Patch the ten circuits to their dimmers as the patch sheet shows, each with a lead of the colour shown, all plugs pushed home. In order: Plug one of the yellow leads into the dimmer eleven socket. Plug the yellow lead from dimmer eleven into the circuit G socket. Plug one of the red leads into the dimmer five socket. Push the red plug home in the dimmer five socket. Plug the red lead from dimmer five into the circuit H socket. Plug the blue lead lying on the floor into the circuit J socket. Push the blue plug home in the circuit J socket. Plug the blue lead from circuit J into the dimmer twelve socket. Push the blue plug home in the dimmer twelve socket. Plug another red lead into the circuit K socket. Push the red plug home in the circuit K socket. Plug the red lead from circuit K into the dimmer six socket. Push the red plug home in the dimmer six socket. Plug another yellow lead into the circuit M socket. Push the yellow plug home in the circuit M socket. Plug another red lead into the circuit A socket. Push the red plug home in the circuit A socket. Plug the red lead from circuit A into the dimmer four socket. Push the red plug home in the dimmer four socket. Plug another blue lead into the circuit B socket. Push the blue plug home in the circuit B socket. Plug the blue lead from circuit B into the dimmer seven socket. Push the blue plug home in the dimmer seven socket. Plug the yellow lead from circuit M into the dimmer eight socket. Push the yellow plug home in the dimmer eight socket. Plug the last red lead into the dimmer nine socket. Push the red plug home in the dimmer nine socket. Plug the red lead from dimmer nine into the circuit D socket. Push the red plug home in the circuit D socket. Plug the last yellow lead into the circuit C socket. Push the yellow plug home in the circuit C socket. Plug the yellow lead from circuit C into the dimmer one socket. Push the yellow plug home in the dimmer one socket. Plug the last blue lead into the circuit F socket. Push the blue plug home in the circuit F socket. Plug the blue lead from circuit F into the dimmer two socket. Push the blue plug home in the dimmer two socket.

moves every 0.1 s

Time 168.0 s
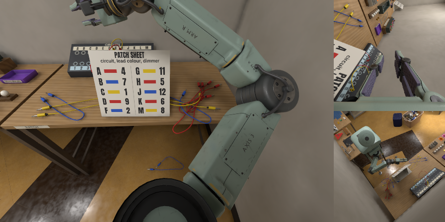C547 R435520374415526547477403512028e557548310 E498547

R501502488
R503504477499501500500
R505508468496502501500
R508514462490506502500
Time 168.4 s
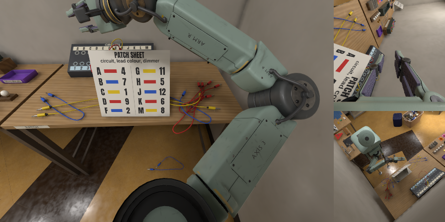C547 R436522365416526547478404515028e562546304 E498547

R511519461482510502500
R512520466476513503500
R512520474474516503500e507487480
R513520479473518502500e501496495
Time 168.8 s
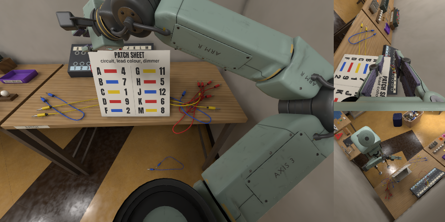C547 R442531349426541554492415553028e568538290 E498547

R512519484473519501500e496496503
R512519485473520501500e492497509
R512518486475521500500e490501516
R513519487476523500500e489498515
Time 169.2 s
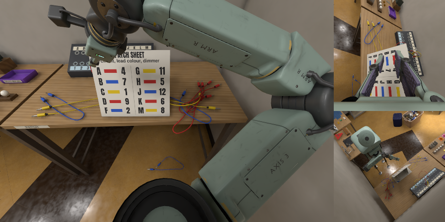C547 R448539342442561555515442580028e566538293 E498547

R513519487477524501500e489495512
R513520487478525502500e491496510
R514521487479526503500e491497509
R514520488481527504500e492500510
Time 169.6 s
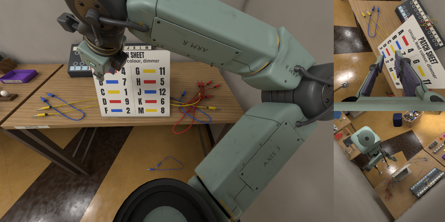C547 R454549337460575552549470582028e562537298 E498547

R514520487482528505500e492503511
R513521487484528506500e494503508
R512520487485528506500e498495498
R511519486485528507500e500491492
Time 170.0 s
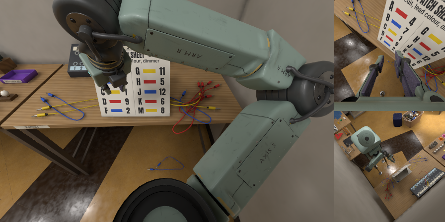C547 R459557331473584547581494558028e561537300 E498547

R510517486485528507500e499499501
R510517487485529507500e499500502
R509517487485529507500e501494494
R509516485484530506500e499497498
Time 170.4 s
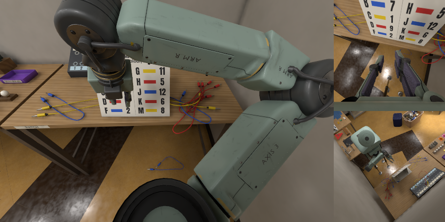C547 R463565325482591537598512517028e561536298 E498547

R508515485484530505500e497501504
R506515486484529504500e497496500
R506514486484529503500e497497501
R505513486484529502500e496501505
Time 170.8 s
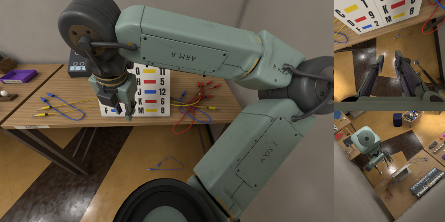C547 R466570319489597523595517475028e560535299 E498547

R504514487485529501500e497500503
R504514486486529500500e498503505
R504515484486530500500e501504503
R504520483487529501500
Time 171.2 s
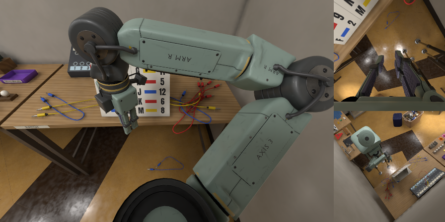C547 R468578311493600503570507429028e559536301 E498547

R503525483489527501500
R502530485493518500500
R502532489497509500500
R502525494
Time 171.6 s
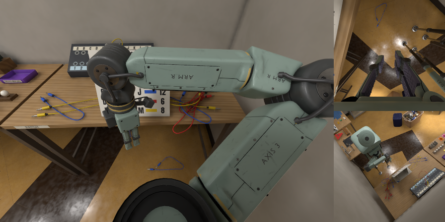C547 R469591306493600496552500414028e562536297 E498547

R501515498e503508503
R500507500
R500502500499500500500
hold
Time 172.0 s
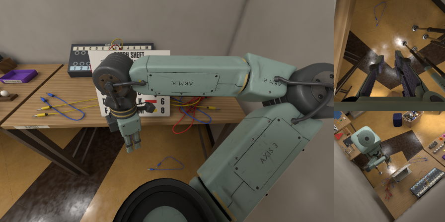C547 R469594305493600495552500414028e563538297 E498547

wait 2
R500501500
R500504500e500504499
R500508500e500509499
R500511500e500512500
